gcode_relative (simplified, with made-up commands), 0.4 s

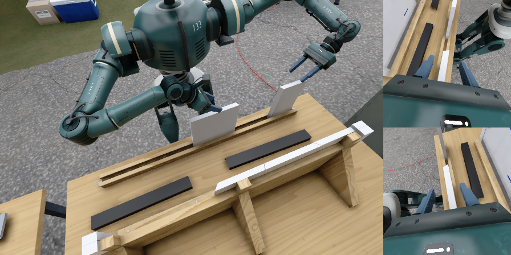R 289 54 282, 1 73 -68, 100 -1 0, 61. L 290 440 283, 0 -75 -66, -100 1 -1, 61. Base. Camera 716 -162 803, -56 14 -82, 36 93 -8

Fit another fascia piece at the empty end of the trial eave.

T1 G91 G1 X0.7 Y1.8 Z-23.0 A0.0 B0.0 C0.3 S55.3
T2 G91 G1 X-0.4 Y0.2 Z0.2
